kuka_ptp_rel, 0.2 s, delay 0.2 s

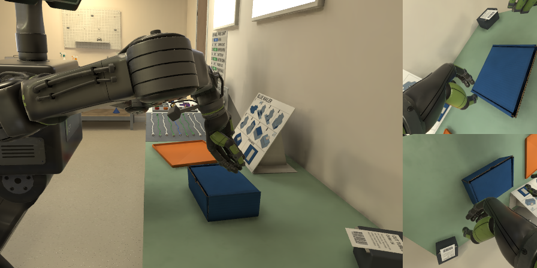R joints 110 32 -106 108 81 -73 -39, 506 -135 199, 58 -52 -62, -8 72 -68, 22, tips 16 29 123, 20 64 125, 4 68 124, -12 70 122, -27 72 109. L joints 63 45 -50 104 66 -77 17, 528 169 173, 0 -2 -100, -85 53 -1, 24, tips 15 -27 124, 23 -66 125, 6 -67 125, -10 -40 66, -22 -40 59. Torso joints 453. Base. Camera 273 -841 473, 19 95 -26, 98 -18 4

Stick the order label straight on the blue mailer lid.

R: PTP_REL {A1 -1.64, A2 -0.99, A3 -6.49, A4 -4.05, A5 -10.62, A6 2.60, A7 -8.44}
R: GRIP(30.1)
L: PTP_REL {A1 -0.11, A2 0.01, A3 -0.04, A4 0.04, A5 -0.09, A6 0.10, A7 0.02}
L: GRIP(24.8)
SET_torso({t1 1.0})
